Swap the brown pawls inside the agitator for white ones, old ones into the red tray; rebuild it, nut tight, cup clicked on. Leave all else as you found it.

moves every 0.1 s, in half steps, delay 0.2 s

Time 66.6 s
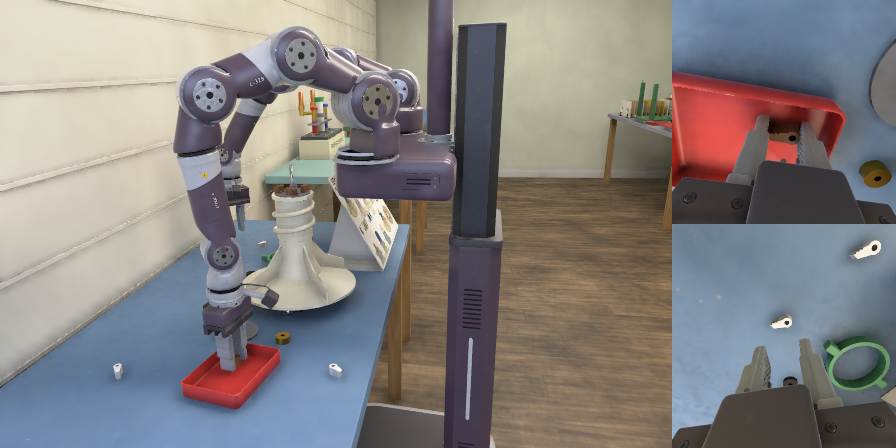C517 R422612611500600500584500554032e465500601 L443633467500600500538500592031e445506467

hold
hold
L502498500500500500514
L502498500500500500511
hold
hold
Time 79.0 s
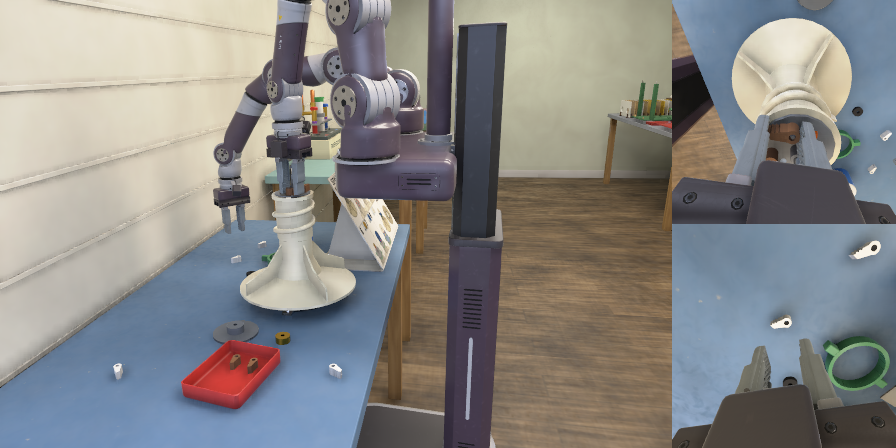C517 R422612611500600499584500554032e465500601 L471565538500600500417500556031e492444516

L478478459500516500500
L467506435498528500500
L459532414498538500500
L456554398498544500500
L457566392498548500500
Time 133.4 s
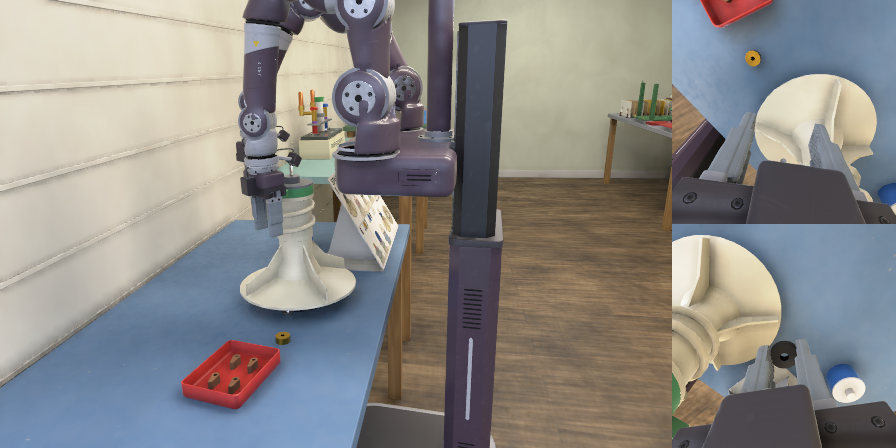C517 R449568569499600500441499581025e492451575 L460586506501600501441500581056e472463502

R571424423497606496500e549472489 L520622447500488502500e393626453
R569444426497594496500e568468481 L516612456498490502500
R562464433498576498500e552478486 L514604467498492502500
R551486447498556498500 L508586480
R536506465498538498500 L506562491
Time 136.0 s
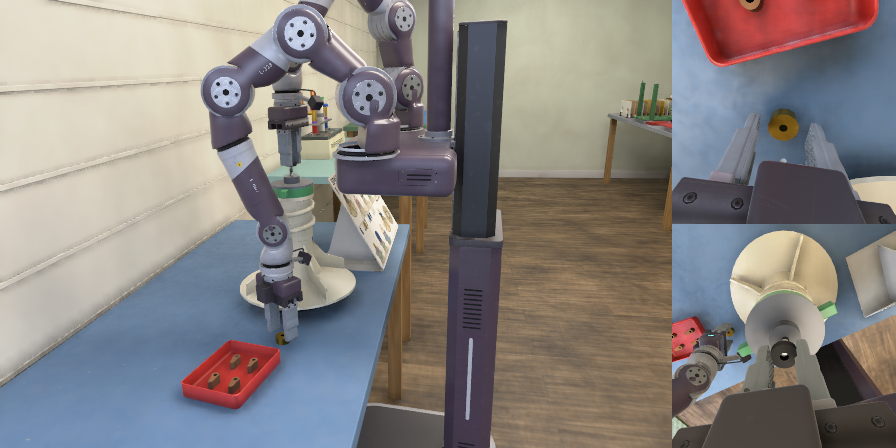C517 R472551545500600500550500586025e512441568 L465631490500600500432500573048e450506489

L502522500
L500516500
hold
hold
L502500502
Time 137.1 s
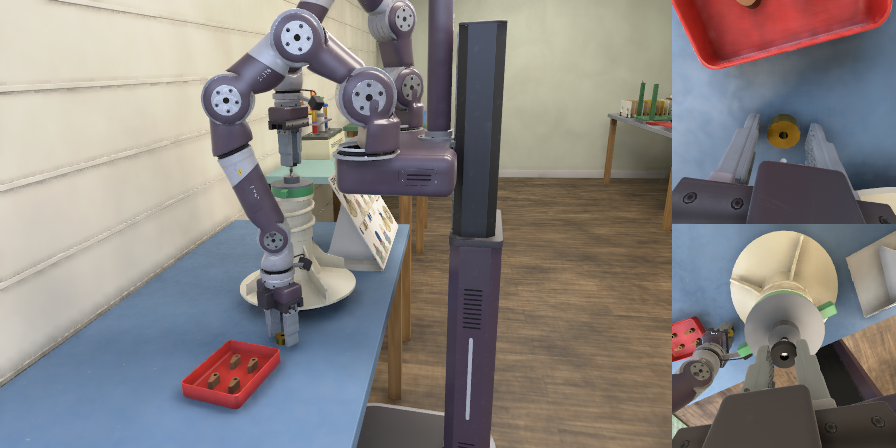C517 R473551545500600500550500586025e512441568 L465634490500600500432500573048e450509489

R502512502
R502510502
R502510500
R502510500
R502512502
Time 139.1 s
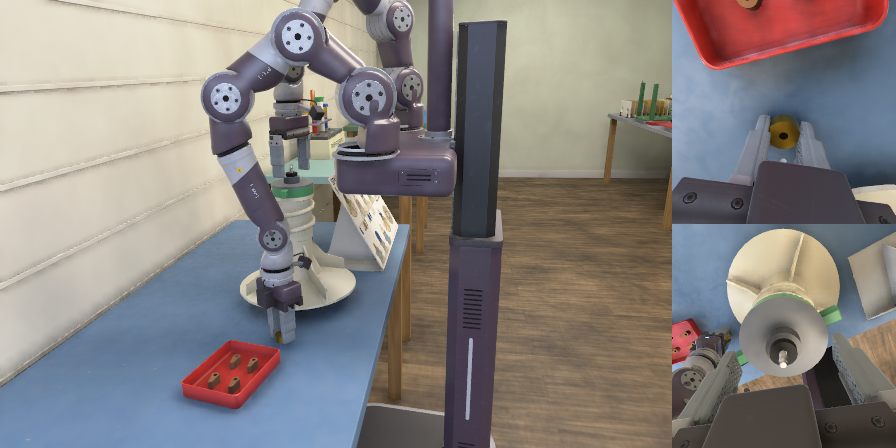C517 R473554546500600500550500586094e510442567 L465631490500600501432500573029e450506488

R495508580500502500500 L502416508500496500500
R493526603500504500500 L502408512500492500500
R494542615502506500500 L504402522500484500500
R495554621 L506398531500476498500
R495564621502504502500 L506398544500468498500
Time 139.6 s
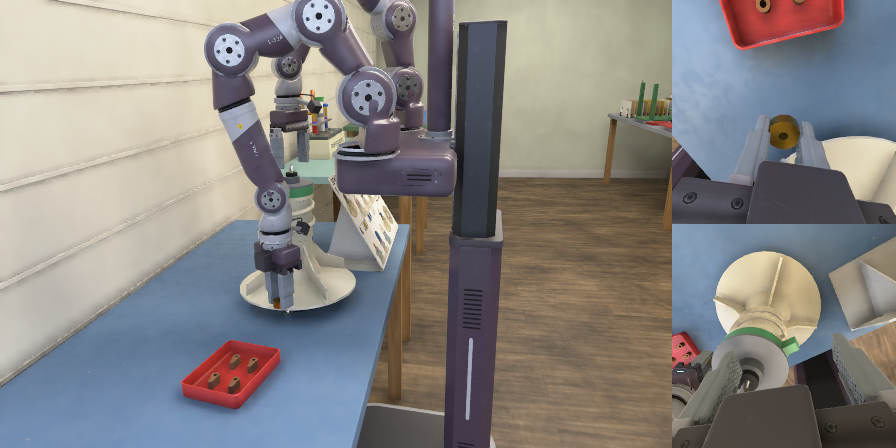C517 R471557567500600499553501585094e509441577 L465609493499600501427499568029e455483492

R494572619502506502500 L506396554500460498500
R496574615 L509396559500456498500
R495574613504504501500 L510398561500454500500
R495576611504504501500 L508400564500454500500
R497578611504506501500 L509402566500452498500
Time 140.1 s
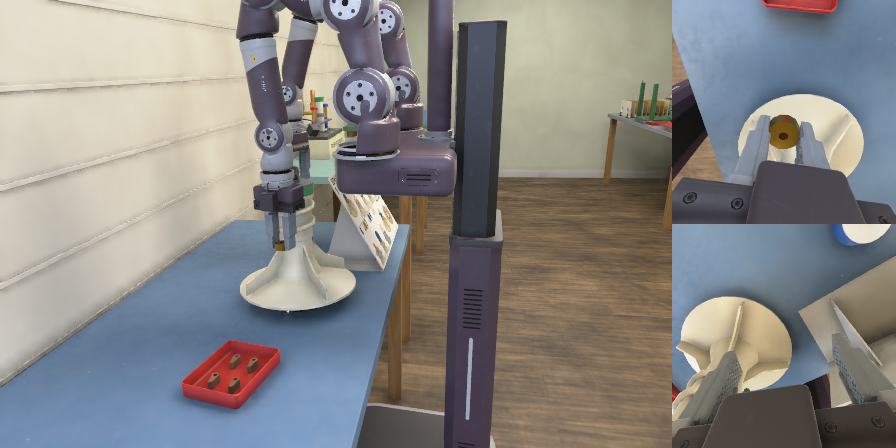C517 R469575597501600498556501583094e494452593 L467581507499600500408499539029e474455505

R497578613 L508402572500452498500
R498578615504504501500 L509404580500450500500
R497576613504506501500 L510412586500450498500
R495578611 L509420590502452498500
R495580599502504502500 L507434588502456498500
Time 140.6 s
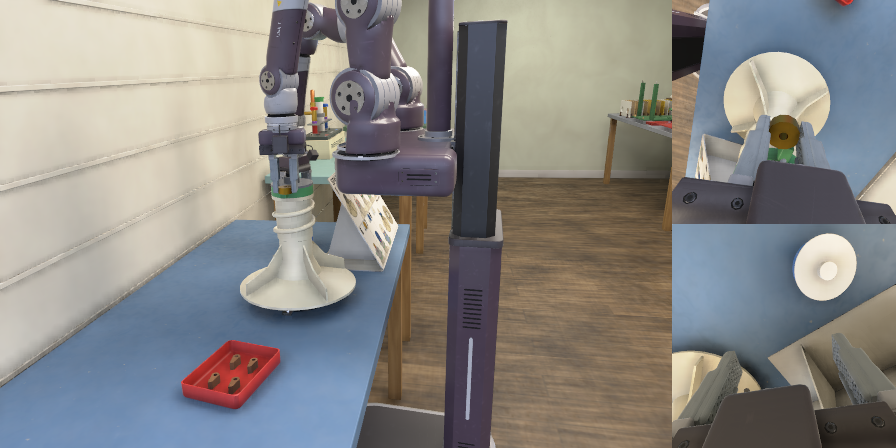C517 R468595625501600499560501580094e486471615 L470556527499600499400499496029e496438506

R498582574 L505452580502462500500
R499574547504502501500 L504476564502472500500
R501560524 L502502542502482500500
R500542508 L502514522502490500500
L502510508
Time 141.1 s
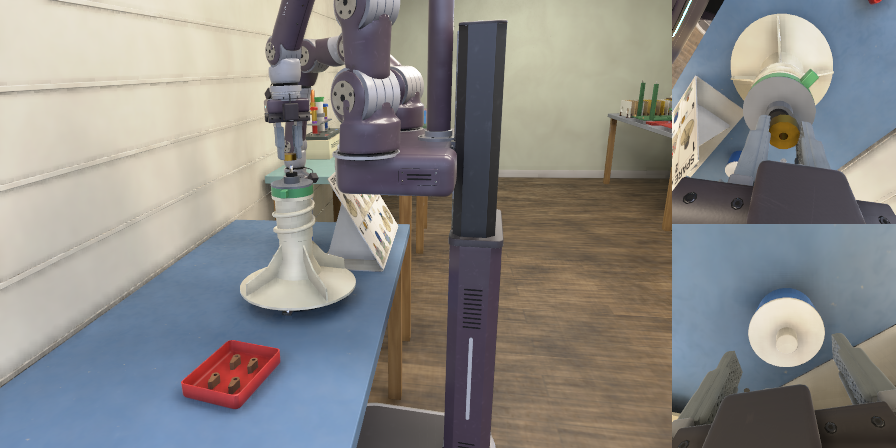C517 R467614642500600499561500579094e484491629 L471546545500600500406499467029e499436510

hold
hold
R502500500
R502502500
R502506498 L500502500
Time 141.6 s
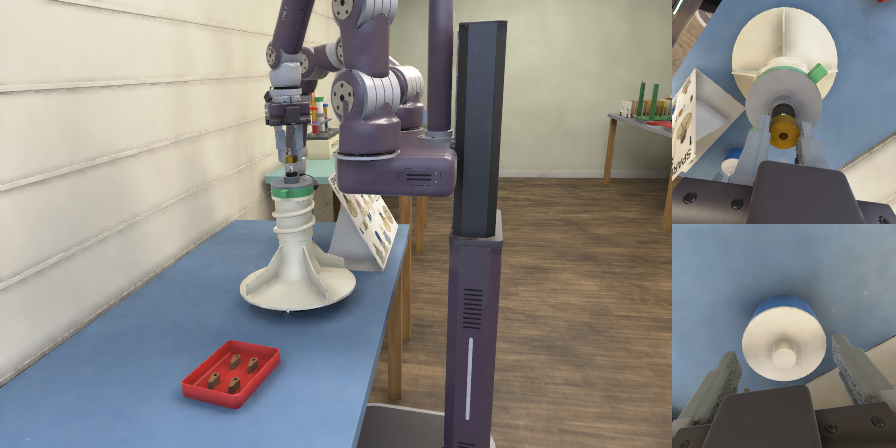C517 R467617642500600500561500579094e483493629 L471548546500600500406500465029e499437511

R500510498
R500512500 L502502500
R500510500 L502502500
R502510500 L502504498
R500510498
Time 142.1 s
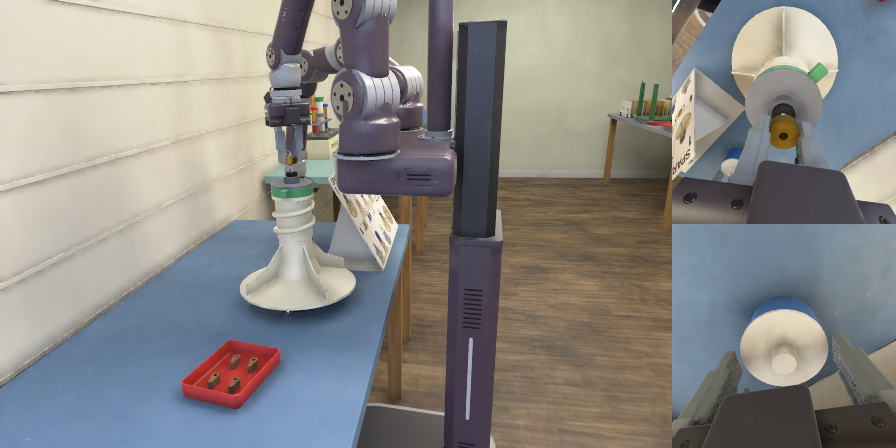C517 R467620642500600500561500579094e483495629 L471548546500600500406500465029e498437511

R500510498
R502510500 L500502500
R502510500
R500510500 L502502500
R500510500
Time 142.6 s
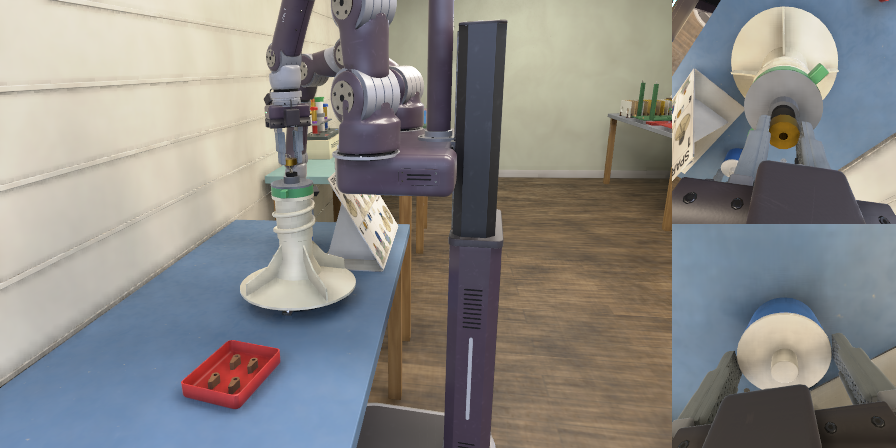C517 R467623642500600500561500579094e483498630 L471549546500600500406500465029e498438512

R502510498 L502502498
R502510498
R500510500 L500502498
R500510500 L500502500
R502510500 L502502500
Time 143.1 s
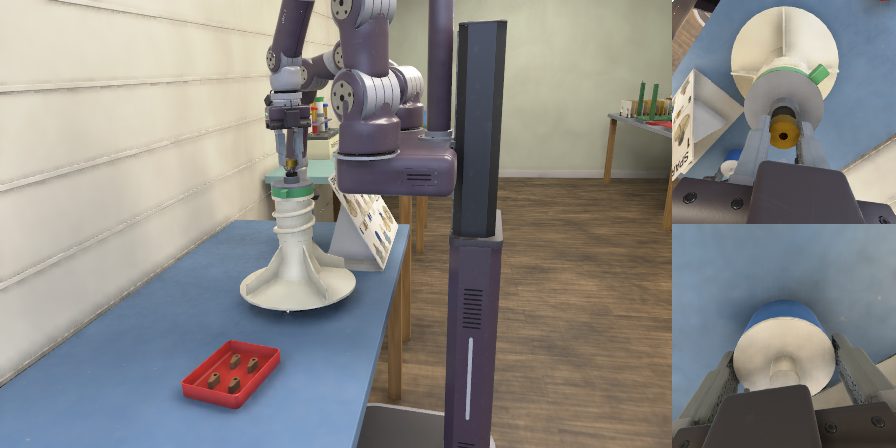C517 R467626642500600500561500579094e482501630 L471550546500600500406500465029e497438512

R502512498 L502502500
R500512498 L502504498
R500510500 L500504498
R502510500 L500504498
R502510500 L502502500
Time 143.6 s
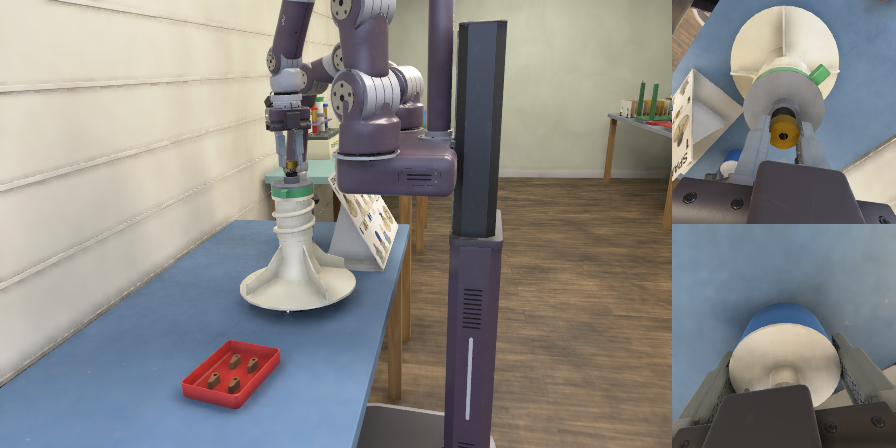C517 R467629642500600500561500579094e482504630 L471551546500600500406500465029e497438513

R500510500 L502502500
R500510500 L502504500
R502508498 L500504498
L500506498
L502506500
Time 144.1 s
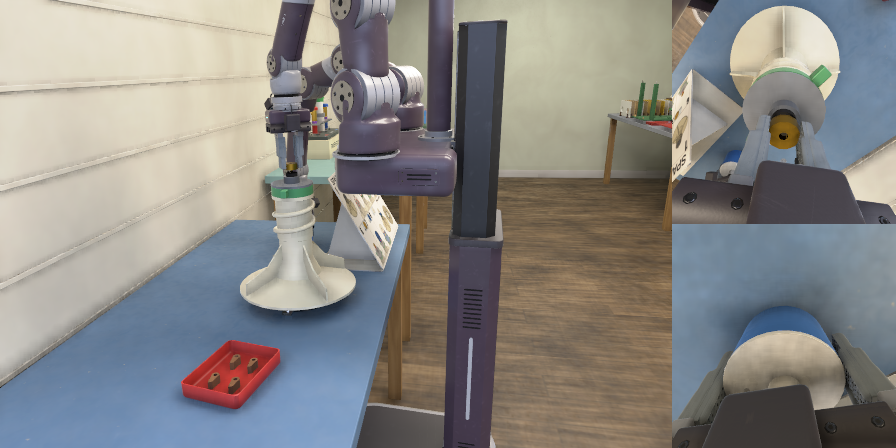C517 R467632642500600500561500579094e482507630 L471552546500600500406500465029e496439514

L502506500
L500506500
L500500500
hold
hold
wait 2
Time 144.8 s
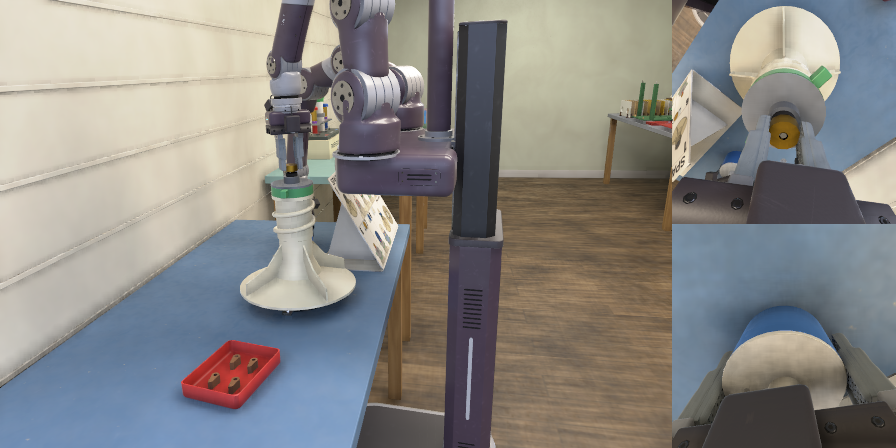C517 R467632642500600500561500579094e482507630 L471553546500600500406500465029e496439514

hold
R500500500500500500460
R500500500500500500460
R502500500500500500460
R502498500500500500490
R500496498500500500490 L500500500500508500500
R500486498500500500490 L500500500500548500500
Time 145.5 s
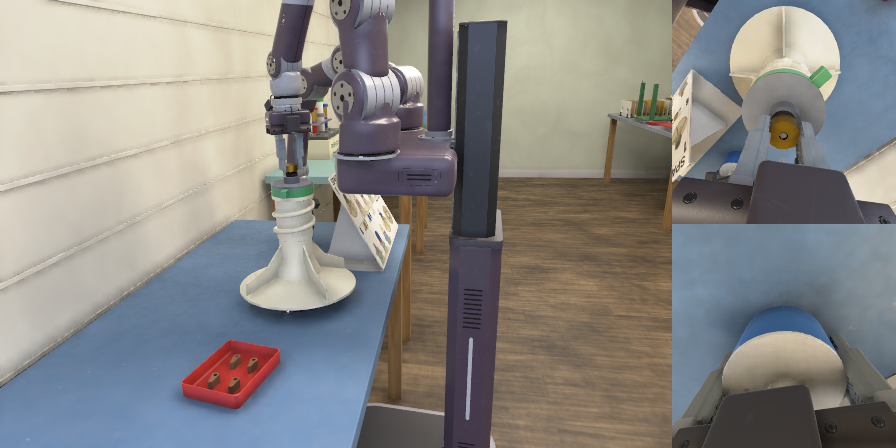C517 R467632642500600500561500579090e482507630 L471553546500600500406500465029e496439514

R502472500 L500500500500592500500
R502458498 L500500500500614500500
R501446496 L500502500500620500500
R504436489 L500502500500620498500
R505428483 L500502500500620498500
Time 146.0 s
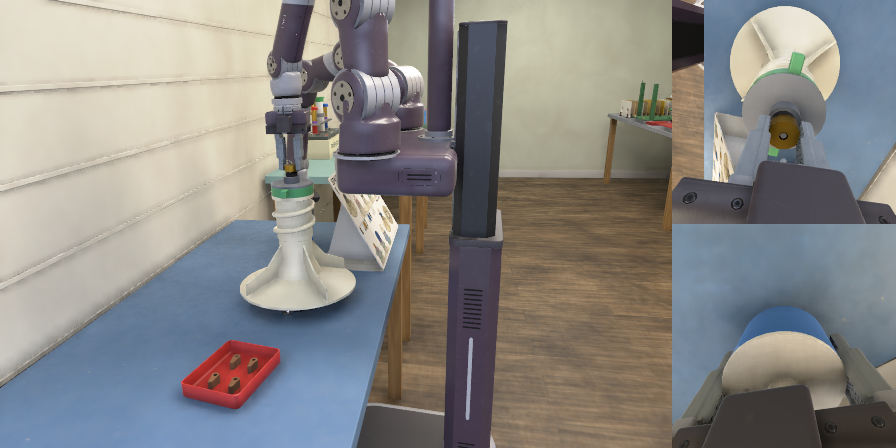C517 R467623642500600501561500579090e482499630 L471553546499600500408499539029e496439514

R507422472 L500502500500620498500
R510420466 L500502500500620498500
R511420461 L500502500500622498500
R510420459 L500502500500622498500
R512420459 L500502500500620498500
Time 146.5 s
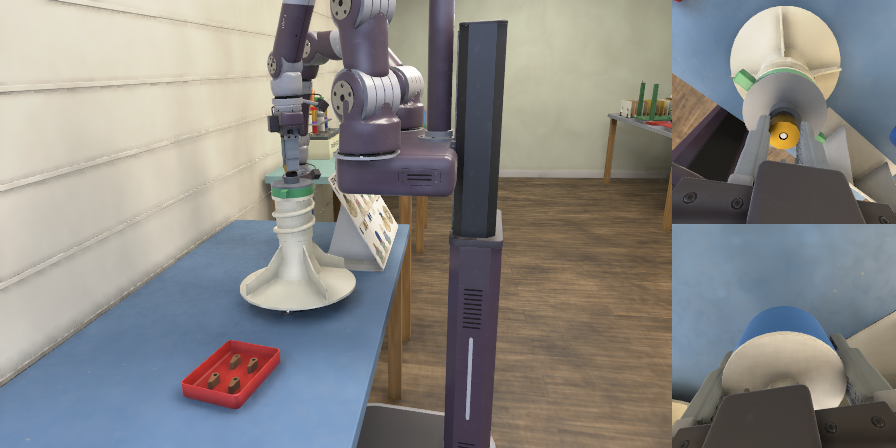C517 R469603635499600501561500579090e486479623 L471553546499600500492499600029e496439514

R512418459 L500502500500620498500
R512418459 L500502500500620498500
R512418459 L500502502500620498500
R510418459 L500502502500620498500
R510416459 L500502502500622500500
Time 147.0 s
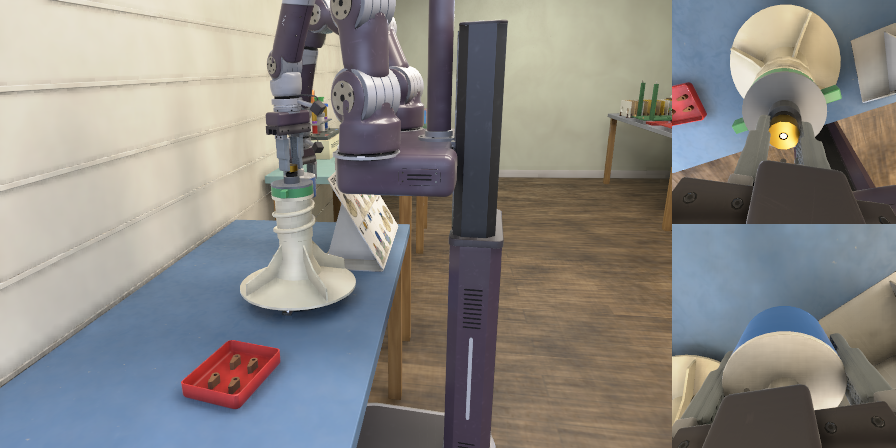C517 R473582624500600501561499579090e494459611 L471553546500600500584500554029e496439514

R512418459 L500502502500622500500
R512418459 L500502502500620498500
R512418459 L500502502500620498500
R511420461 L500502502500620498500
R509426464 L500502502500620498500
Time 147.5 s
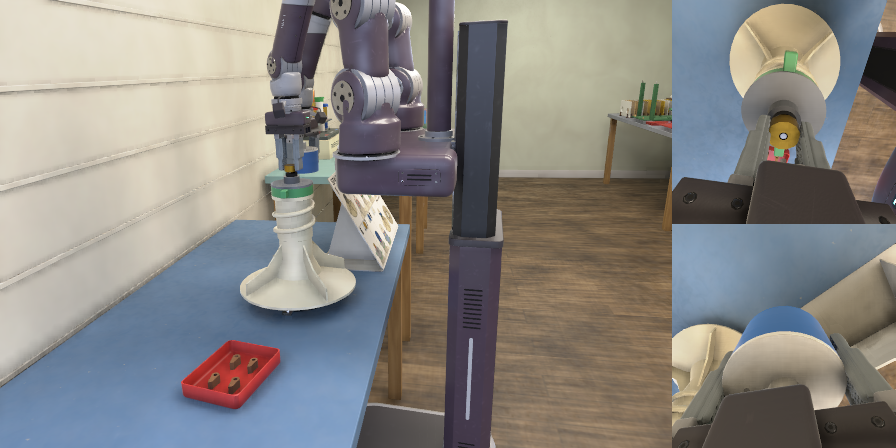C517 R476560613499600501561499579090e509443598 L471553546500600500587500450029e496439514

R510434468 L500502502500620498500
R507444472 L500502502500622498500
R506454478 L502502502500622498500
R503464483 L502502502500620498500
R504474487 L502502500500612498500
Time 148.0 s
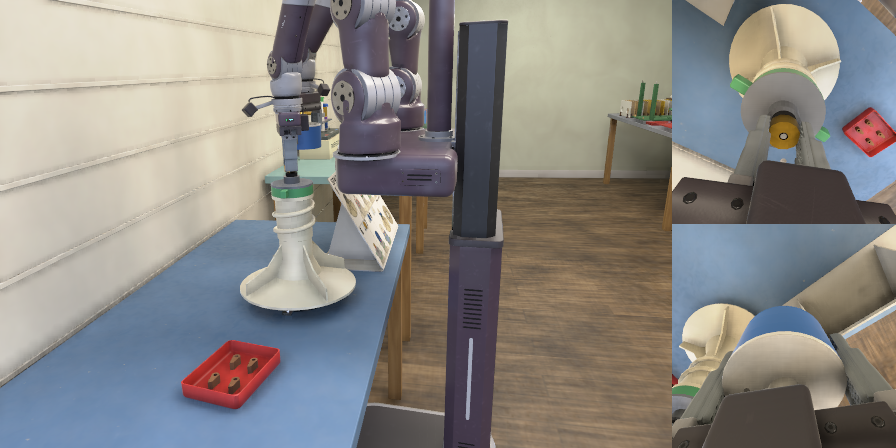C517 R478544606500600501561499579090e523436590 L471553546499600500496500400029e496439514

R503484493 L502502500500572498500
L502500500500528498500
hold
hold
L502502500500500498515
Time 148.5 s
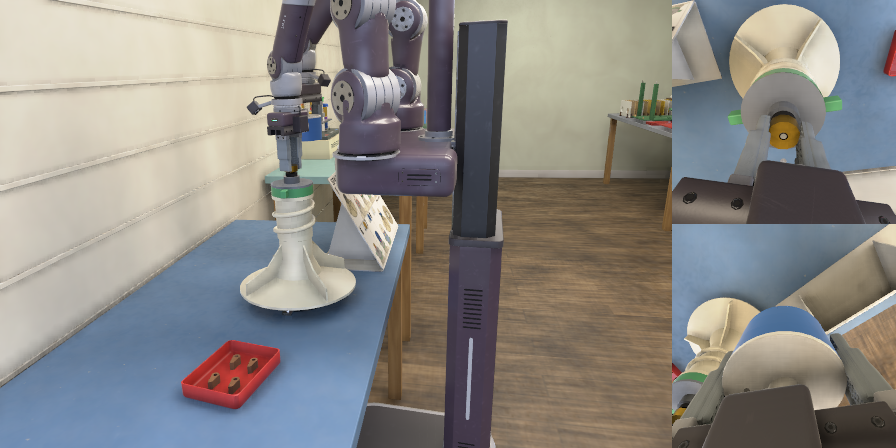C517 R478540604500600500561500579090e526435588 L471553546499600501445500416029e496439514

L502502500500500498513
hold
L500500500
L500498500500492500500
L500498500500452500500
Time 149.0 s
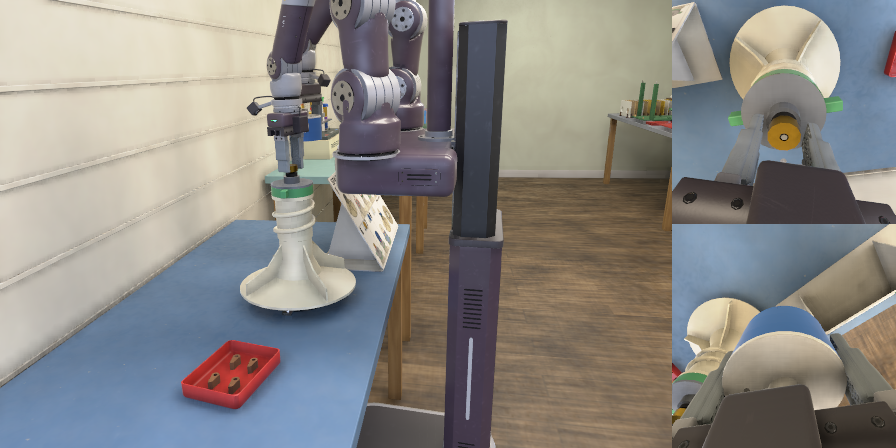C517 R478540604500600500561500579090e526435588 L471553546500600500446500416042e496439514

L502498500498408500500
L502500498498384500500
L500500498500380502500
L500500500500380502500
L500498500500382500500
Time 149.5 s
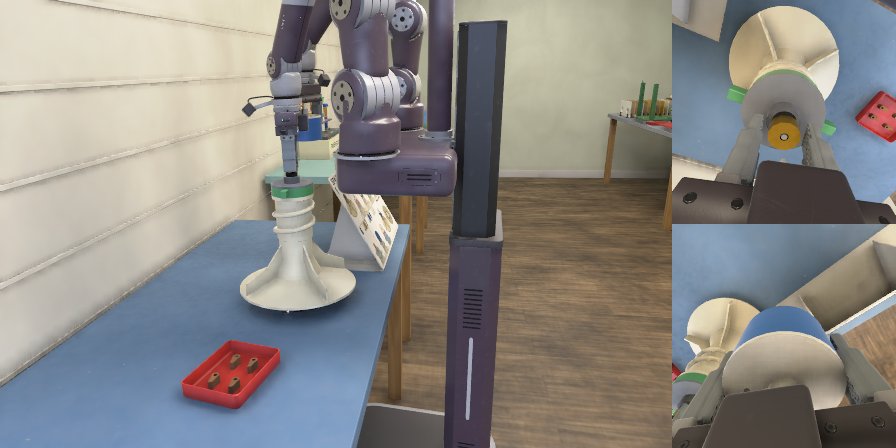C517 R478540604500600500561500579090e526435588 L471553546500600500520500402042e496439514

L500500500500382500500
L500500500500382500500
L502500500498382500500
L502498500498380500500
L502500500500380500500
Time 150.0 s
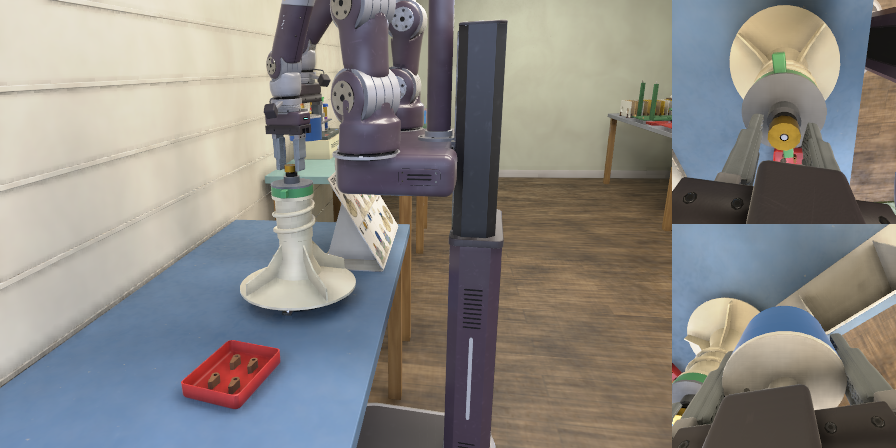C517 R478540604500600501561500579090e526435588 L471553546500600500596500471042e496439514

L500500500500382502500
L500500498500382500500
L500500498500380500500
L500500500500382500500
L500500500500382500500
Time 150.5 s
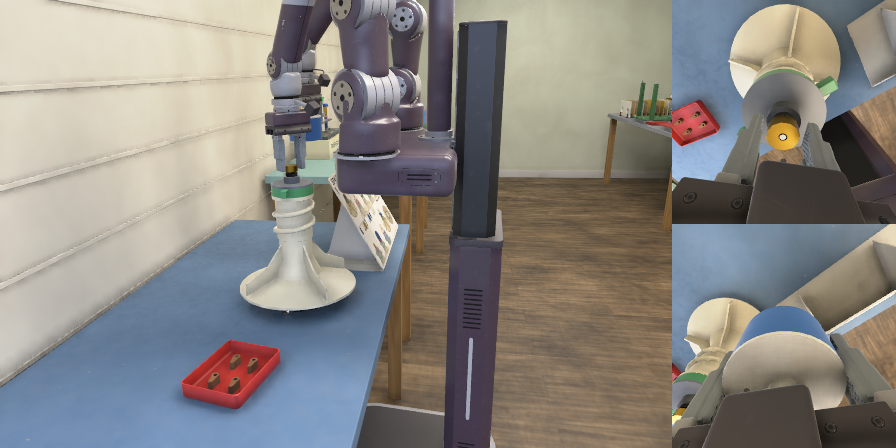C517 R478540604500600501561500579090e526435588 L471553546500600500561500579042e496439514

L502498500500380500500
L502498500500380502500
L500500500498382502500
L500500500500382500500
L500500500500382500500
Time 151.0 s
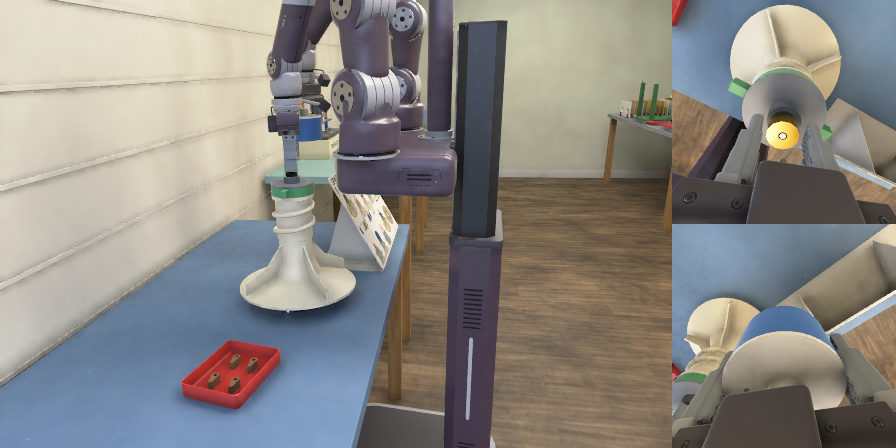C517 R479540604500600501561500579090e526435588 L471553546500600500469500595042e496439514

L500500498500380500500
L502500500500380502500
L502500500500380502500
L500500500500382500500
L500498500500390500500
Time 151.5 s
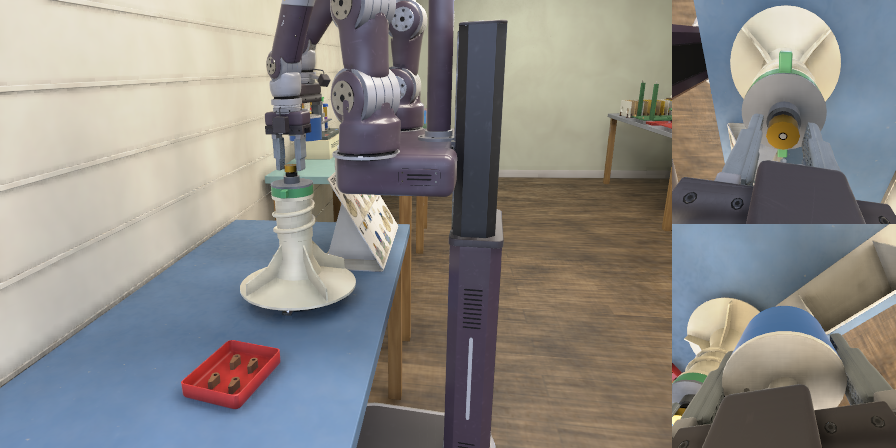C517 R478540604500600501561500579090e526435588 L471553546500600500401500516042e496439514

L500498500498428500500
hold
L500500500500496502500
hold
hold
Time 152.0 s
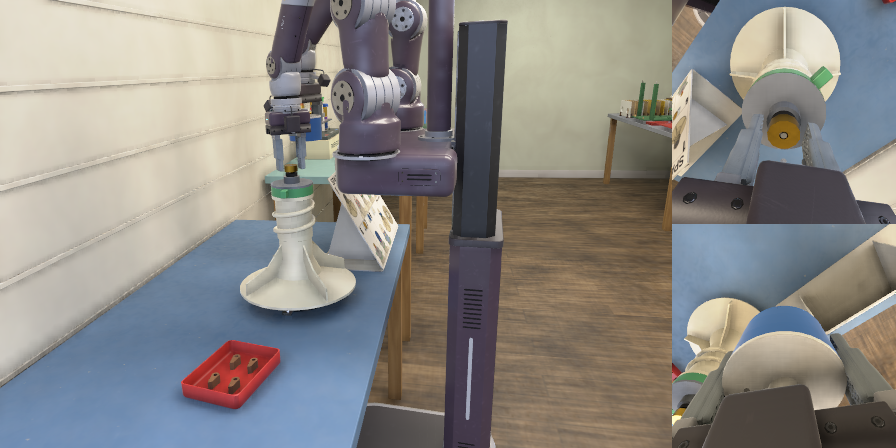C517 R478540604500600500561500579090e526435588 L471553546500600500407500464042e496439514

hold
hold
L500500498
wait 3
L500500500500500500460
L500500500500500500460
L500500500500500500460
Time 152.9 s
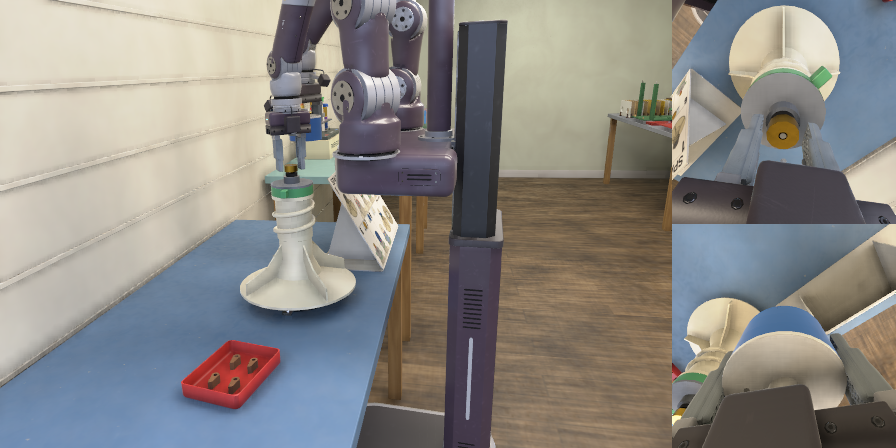C517 R478540604500600501561500579090e526435588 L471553546499600500407500464040e496439514

hold
L500500498500526500500
L500500498500572500500
L500500498500606498500
L500500498500618498500
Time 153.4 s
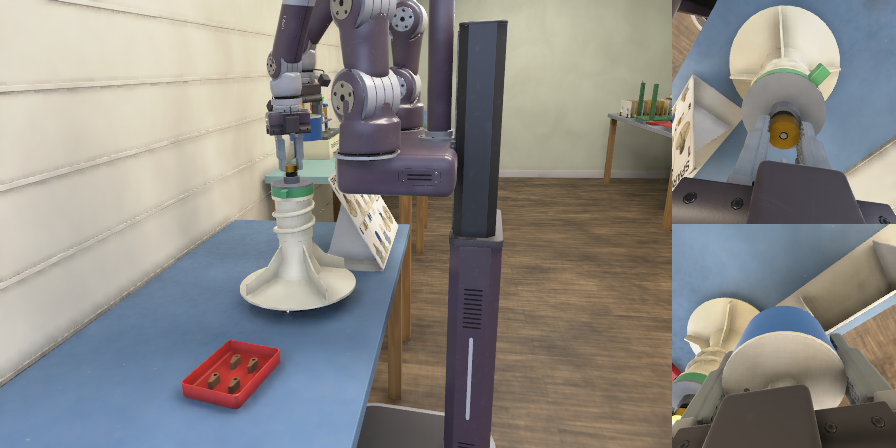C517 R479540604500600500561500579090e526435588 L471553546500600500401500486029e496439514

L498500498500620498500
L498500498500622498500
L498500498500622498500
L498500498500620498500
L498500498500620498500
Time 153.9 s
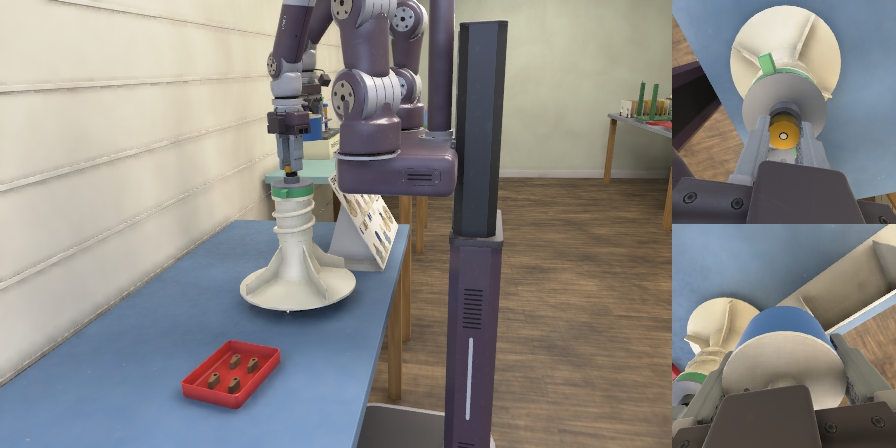C517 R479540604500600500561500579090e526435588 L471553546500600500441500581029e496439514

L498500500500620498500
L498500500500620500500
L498500500500620500500
L496500501500620500500
L498500500500620498500
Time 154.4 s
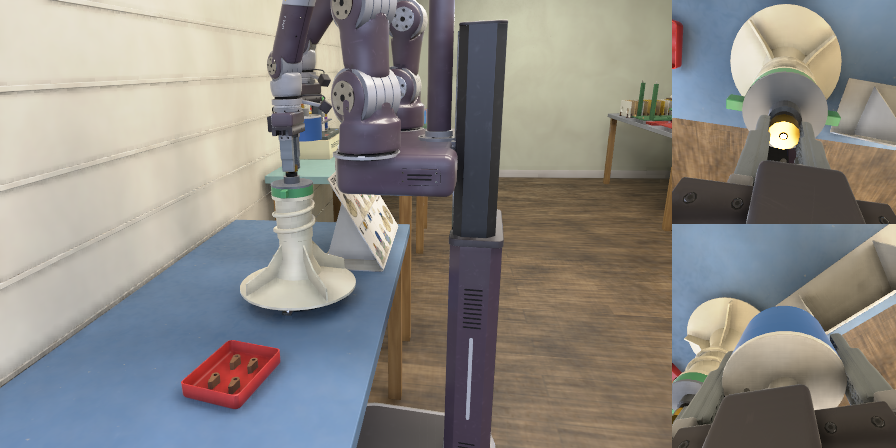C517 R479540604500600501561500579090e526435588 L471553546500600500544500590029e496439514

L498500500500620498500
L498500502502620498500
L498500502502620498500
L498500502502620498500
L498500502500622498500
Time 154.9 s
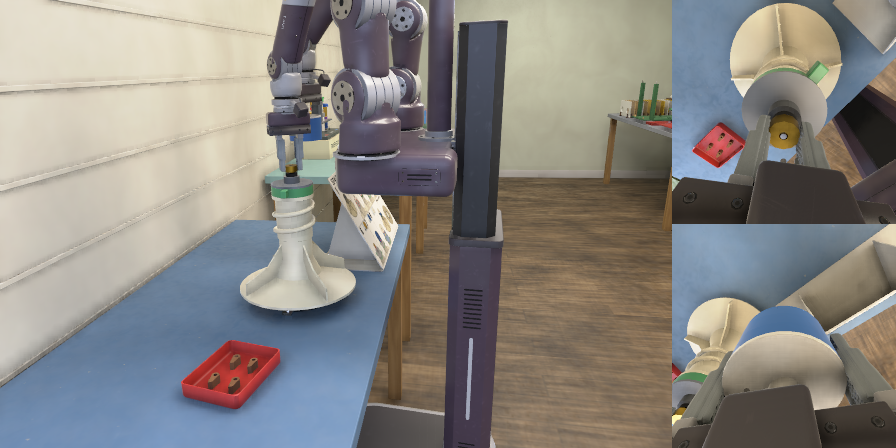C517 R479540604500600501561500579090e526435588 L471553546500600500600500503029e496439514

L498500502500620498500
L500500502500620498500
L500500502500620498500
L500500502500620498500
L500500500500620498500
